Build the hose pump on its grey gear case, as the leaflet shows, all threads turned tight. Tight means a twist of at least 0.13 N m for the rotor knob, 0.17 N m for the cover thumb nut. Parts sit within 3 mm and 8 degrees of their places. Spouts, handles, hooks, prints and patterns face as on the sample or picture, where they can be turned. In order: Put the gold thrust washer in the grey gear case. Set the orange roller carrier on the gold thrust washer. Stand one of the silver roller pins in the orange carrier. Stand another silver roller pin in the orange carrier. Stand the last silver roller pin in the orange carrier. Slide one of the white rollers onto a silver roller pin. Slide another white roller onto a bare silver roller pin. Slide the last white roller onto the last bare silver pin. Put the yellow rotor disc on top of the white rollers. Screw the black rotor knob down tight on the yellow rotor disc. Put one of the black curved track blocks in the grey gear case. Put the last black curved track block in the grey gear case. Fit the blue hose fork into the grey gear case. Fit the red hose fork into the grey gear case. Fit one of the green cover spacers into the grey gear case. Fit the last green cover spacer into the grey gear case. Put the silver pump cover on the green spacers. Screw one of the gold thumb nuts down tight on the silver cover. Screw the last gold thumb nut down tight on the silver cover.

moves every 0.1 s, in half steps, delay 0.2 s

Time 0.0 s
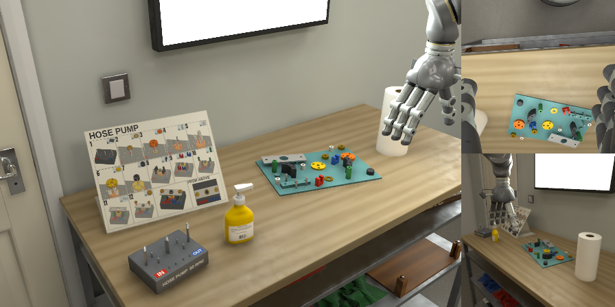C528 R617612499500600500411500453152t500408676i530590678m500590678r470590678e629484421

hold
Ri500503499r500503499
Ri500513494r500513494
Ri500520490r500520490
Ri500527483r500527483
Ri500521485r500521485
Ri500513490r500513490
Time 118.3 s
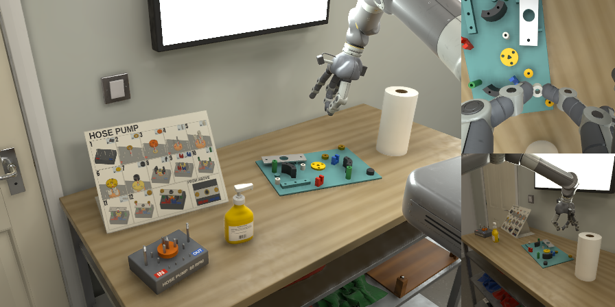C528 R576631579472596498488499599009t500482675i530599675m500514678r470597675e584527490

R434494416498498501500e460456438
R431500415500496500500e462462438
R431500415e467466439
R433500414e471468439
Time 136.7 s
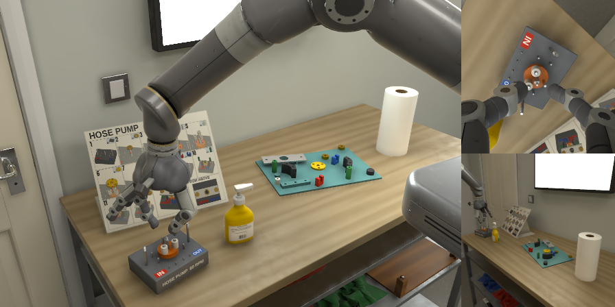C528 R462642444492600501407492535025t500475675i530612667m500523678r470612667e539519404

R556454578494478500500i500506495
R560472585493476498500
R560486585493476498500r500501499
R561494589495476497500r500501499
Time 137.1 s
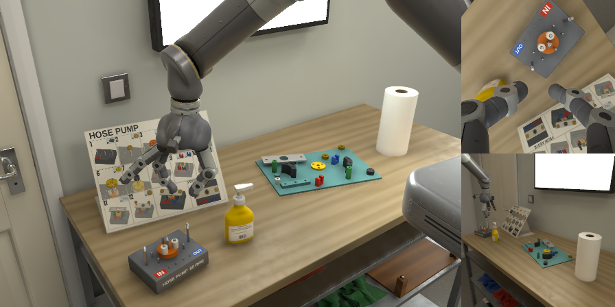C528 R474629459492600496402493519026t500475675i530623658m500524678r470624658e548507414

R563498589493474498500
R563500589493474498500e515502562
R563500589493474498500e512506559
R563500587495472495500
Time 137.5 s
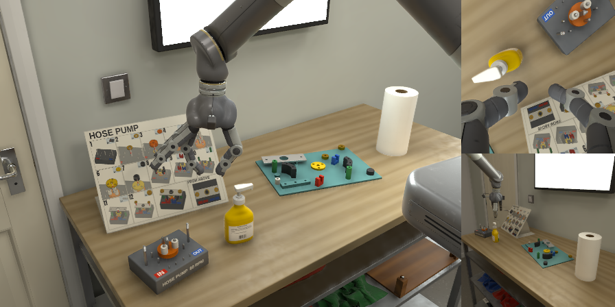C528 R488628478495599490400495499026t500475675i530624657m500524678r470625657e553504429

R563500589495472495500
R561500589495474497500
R561500587495474497500
R563502587495474495500
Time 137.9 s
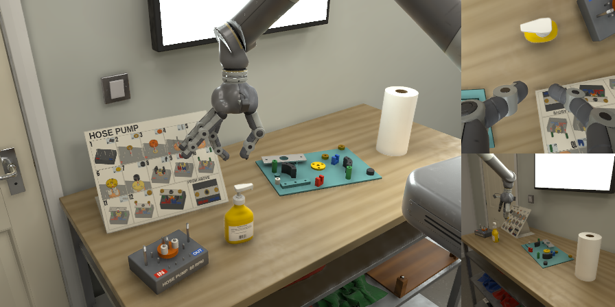C528 R502628497500599485402496478026t500474675i530624657m500524678r470625657e556506443

R563504587495474495500e509530558
R561514587495474495500e507536556
R560524585497474495500e506540559
R554542579497476495500e504550559
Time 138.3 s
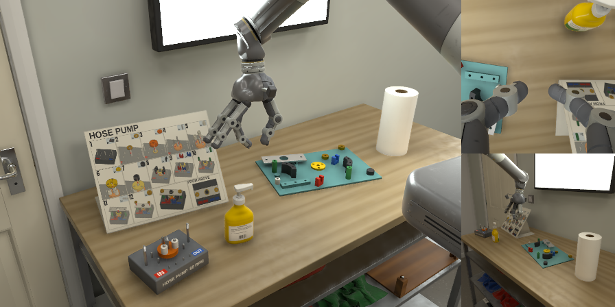C528 R517628516506598481409497459026t500474675i530624657m500524678r470625657e560510456

R550560569497478497500e501558556
R539578554497478497500
R527588540499478496500
R515588525499482496500
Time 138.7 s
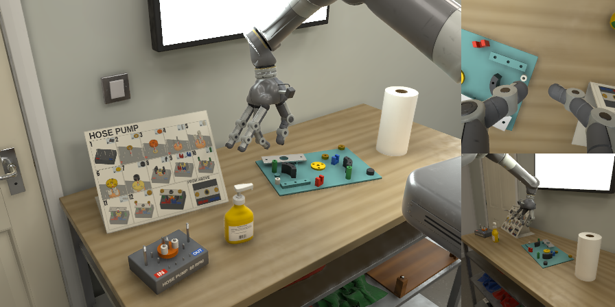C528 R529639532513597479418498443026t500474675i530624657m500524678r470625657e561521469

R508580512499486496500
R503566503501488498500
R502550499502490499500
R500528500
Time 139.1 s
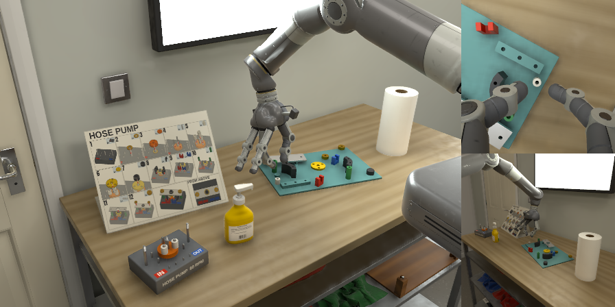C528 R532658537518596479426499433026t500474675i530624657m500524678r470625657e560536478

hold
R500500500
hold
hold
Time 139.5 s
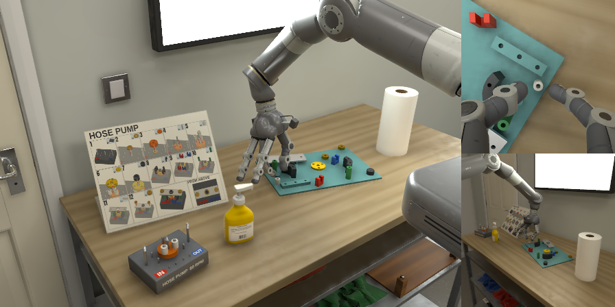C528 R532663537519596480428500430026t500474675i530624657m500524678r470625657e559541479

hold
R500512500
R500524500
R500528500
R500526500
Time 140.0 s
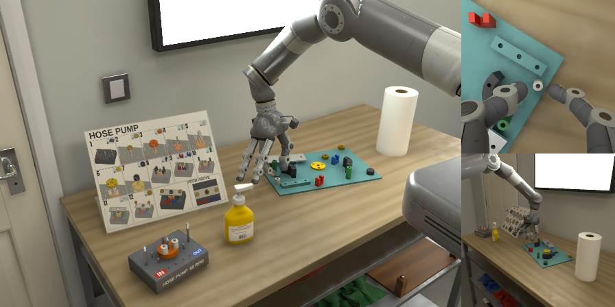C528 R532664537519596480428500430026t500474675i530624657m500524678r470625657e558541479

R500524500
R498518501
hold
R502502499
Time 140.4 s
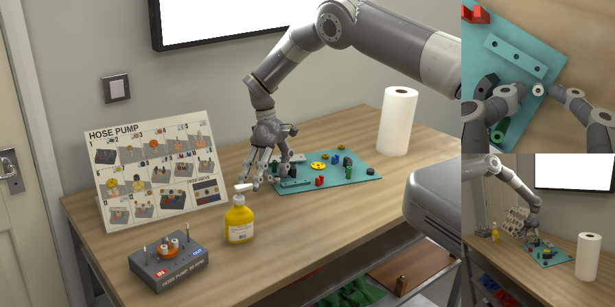C528 R532670537519596480428500431026t500474675i530624657m500524678r470625657e558545480

hold
R500500500
hold
hold
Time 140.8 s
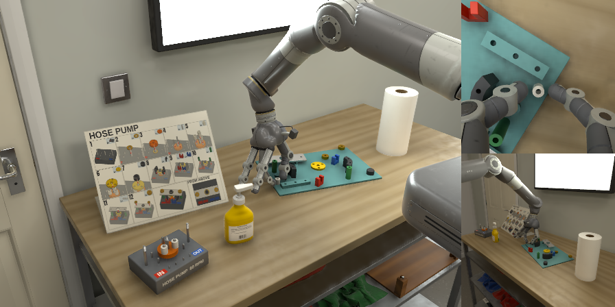C528 R532671537519596480428500431026t500475675i530624657m500524678r470625657e558546481

hold
R499500498
hold
Rt500499501
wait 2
Rt500505500m500495500
R502500501
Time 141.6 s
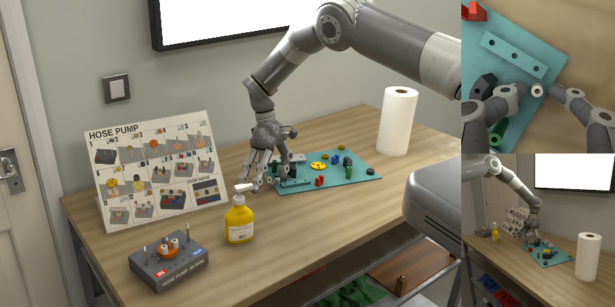C528 R532671537519596480428500430026t500474676i530624657m500524678r470625657e558546481

Rt500505500m500495500
Rt500505500m500495500
Rt500505500m500495500
Rt500505500m500495500
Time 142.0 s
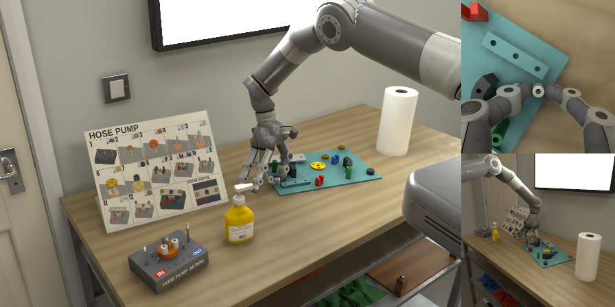C528 R532671537519596480428500430017t500479676i530624657m500519678r470625657e558546481

Rt500501499m500498499
Rt500504498i500498502m500492497r500497502
Rt500508496i500493506m500486493r500493506
Rt500511495m500482492r500493506
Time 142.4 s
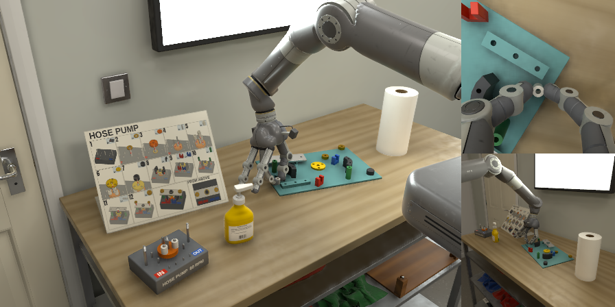C528 R532671537519596480428500431012t500481676i530624657m500516678r470624657e558546481

R500490500t500509497i500492506m500486495r500492506
R500472500t500505498i500492506m500492497r500492506
R498450499t500504499i500492506m500493498r500492506e498468486
R495432495i500492505r500492505
